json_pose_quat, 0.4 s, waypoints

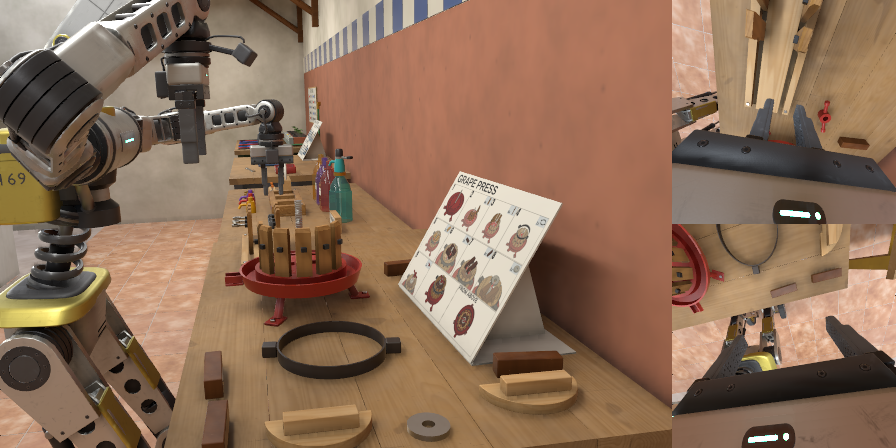R 260 -270 372, 0 0 -100, 0 -100 0, 110. L 387 400 201, -1 -1 -100, 100 1 -1, 29. Base. Camera 349 -1135 445, 13 97 -22, 99 -14 -3
{"right": {"position": [0.260, -0.270, 0.372], "rotation": [0.001, -1.000, 0.001, 0.001], "gripper": 0.110}, "left": {"position": [0.387, 0.400, 0.201], "rotation": [0.001, -0.702, -0.712, 0.005], "gripper": 0.029}, "base": [0.000, 0.000, 0.000]}

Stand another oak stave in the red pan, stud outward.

{"left": {"position": [0.396, 0.478, 0.171], "rotation": [0.002, -0.703, -0.711, 0.002]}}
